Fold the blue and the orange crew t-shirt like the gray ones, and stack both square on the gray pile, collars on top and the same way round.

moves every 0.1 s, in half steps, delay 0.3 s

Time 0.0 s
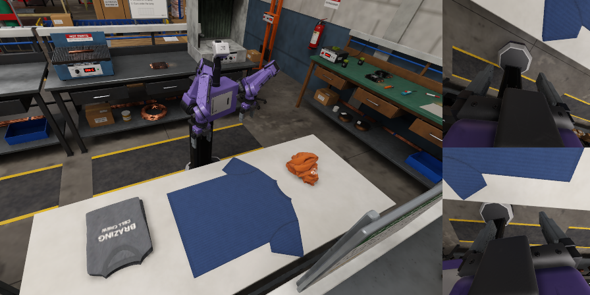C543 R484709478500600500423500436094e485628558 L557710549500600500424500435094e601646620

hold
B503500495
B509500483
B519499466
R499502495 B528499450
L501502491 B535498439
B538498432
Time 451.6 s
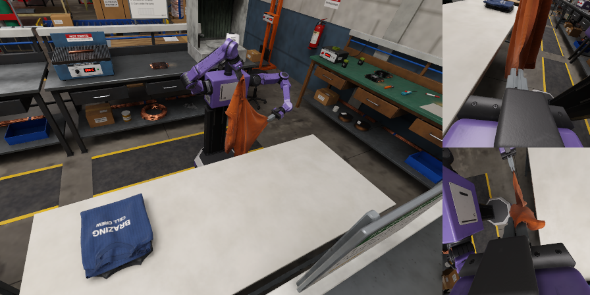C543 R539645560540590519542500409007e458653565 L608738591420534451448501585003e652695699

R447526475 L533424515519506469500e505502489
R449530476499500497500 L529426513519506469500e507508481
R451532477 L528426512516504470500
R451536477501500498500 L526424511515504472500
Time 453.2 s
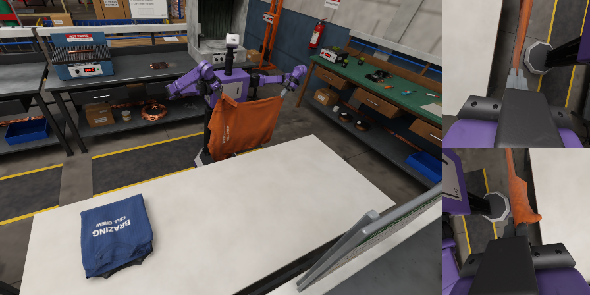C543 R509670545545587520542500409007e429676567 L625690599456587478457501590003e656689680

hold
L502496501501500498500
hold
hold
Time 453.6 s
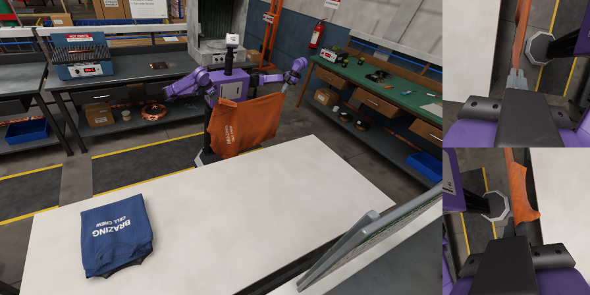C543 R504677543546586521542500409007e425680569 L625681599465592483458501591003e655683673

hold
hold
hold
R499498502
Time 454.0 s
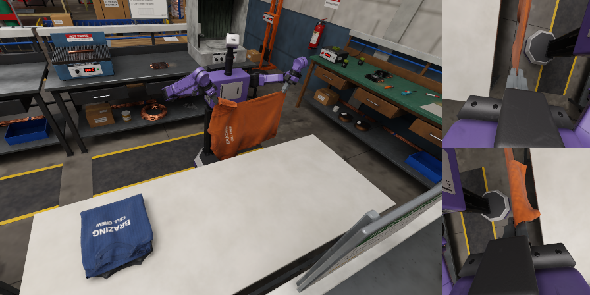C543 R504677543545587521542500409007e424681569 L626681599466593484458500591003e655683673

hold
hold
hold
hold
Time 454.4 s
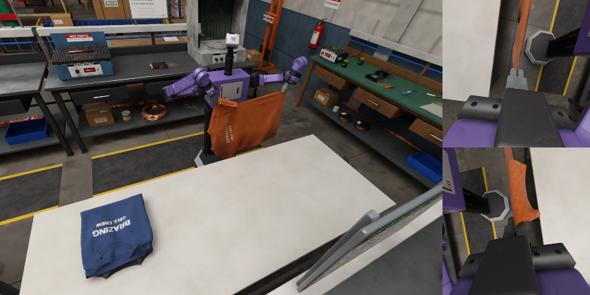C543 R504677543545587521542500409007e424681569 L626681599466593484458500591003e655683673

hold
hold
hold
hold
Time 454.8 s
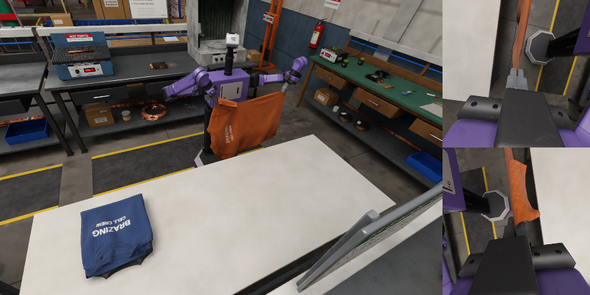C543 R504677543545587521542500409007e424681569 L626681599466593484458500591003e655683673

hold
hold
hold
hold
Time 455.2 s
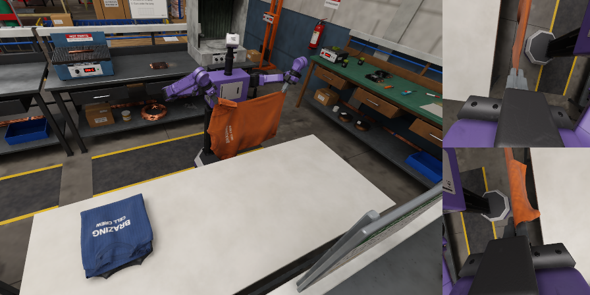C543 R504677543545587521542500409007e424681569 L626681599466593484458500591003e655683673

hold
hold
hold
hold
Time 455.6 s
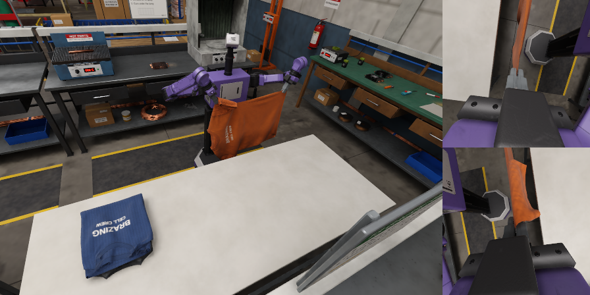C543 R504677543545587521542500409007e424681569 L626681599466593484458500591003e655683673

R502510492 L503512495
R505524484502500501500 L507526485502500501500
R512544472503500502500 L513546475504500500500
R516560463e511522486 L517562464
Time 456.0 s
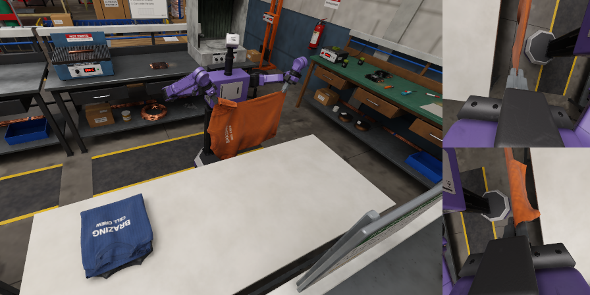C543 R504677543545587521542500409007e424681569 L626681599466593484458500591003e655683673

R520570456503500502500 L520572459506500501500
R520574451506500501500 L520578456
R520576451 L522578457505500503500
R520576451506500501500 L522578457
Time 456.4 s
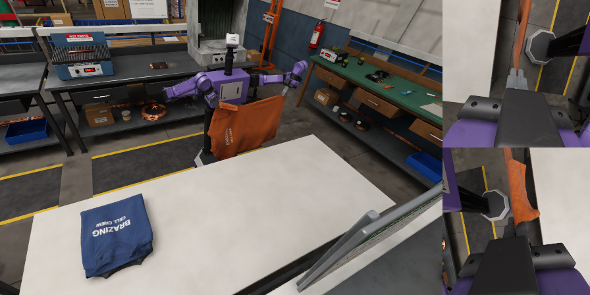C543 R506684539545587522542501409007e425682568 L627688595466593485458499591003e656685672

R520576451 L522576457503500502500
R521576450505500503500 L522576457504500500500
R521576450 L523576455506500501500
R521576450505500503500e527528479 L521576454506500501500
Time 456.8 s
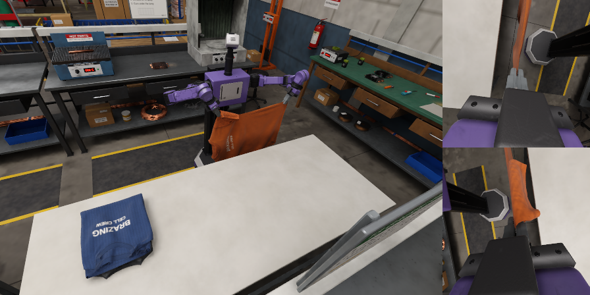C543 R509695531544586525542505410007e427686566 L631700589464592488458496591003e656688669

R521576450 L521576454505500503500
R521574450505502503500 L523576455505500503500
R521574450 L523576455
R522574448505500503500 L523574455504500500500e492524460
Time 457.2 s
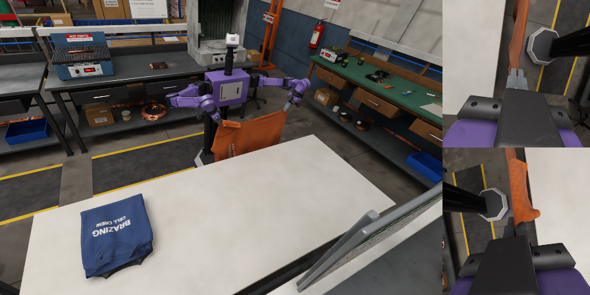C543 R513707524542586527542508410007e431689563 L634711582463592491458492590003e656691665

R522574448505500503500 L524574453506500501500e489528456
R522574448505500503500 L522572452506500501500
R522572448505500503500 L522572452506500501500
R522572448 L524572453506500501500
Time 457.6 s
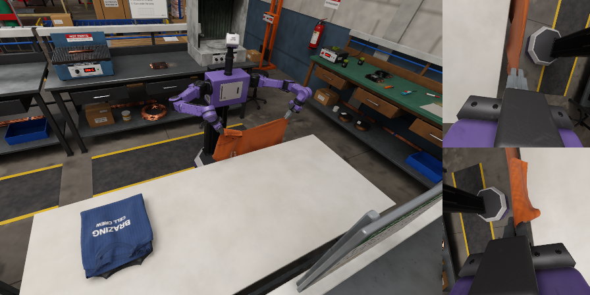C543 R516718516541586530542511410007e437693559 L637723575462592493458489590003e655694660

R522572448504500500500 L523572455
R522574448503502502500 L522570457505500503500
R521576450503502502500 L520568459
R523576451503502502500 L518568462
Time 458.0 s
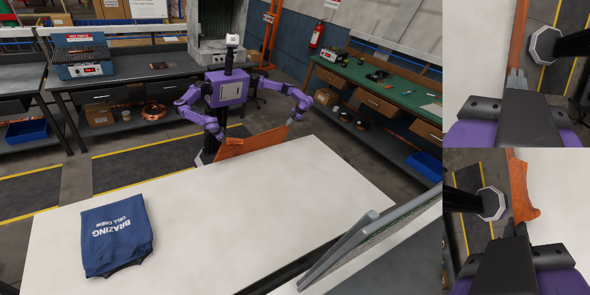C543 R520730508540586533542514411007e445696555 L641734567460592496459486590003e653698652

R522576452e577530486 L517566464
R521574454 L515564467501500498500
R517564461 L514556473
R514554469 L510544480
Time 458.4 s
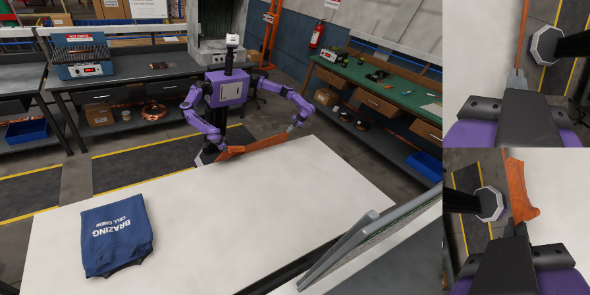C543 R523741500539585535542517411007e455699552 L644745561459591498459483590003e650701645

R510534480 L506526487
L501512494500500500500
L501504498
hold
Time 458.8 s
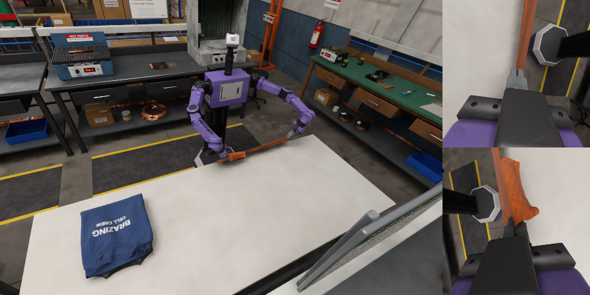C543 R526751494539585535541518411007e467703550 L646753557459591499459483589003e647703639

R498500499
hold
hold
hold
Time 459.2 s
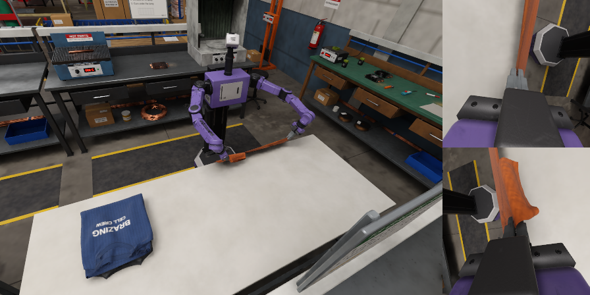C543 R526752493539585535541517411007e470704550 L646754556459591499459483589003e646704638

hold
hold
B502500500
B507500500
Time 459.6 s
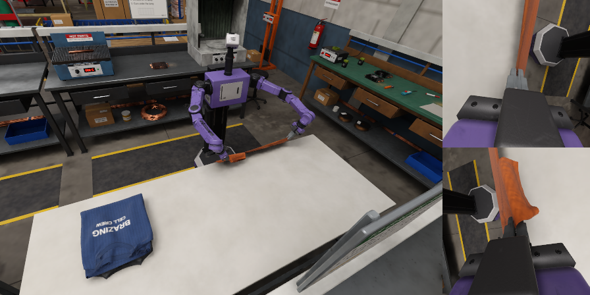C543 R526753493539585534541517411007e470704550 L646755556459591499459483589003e646704638

B515500499
B524500499
B533500500
B540500500
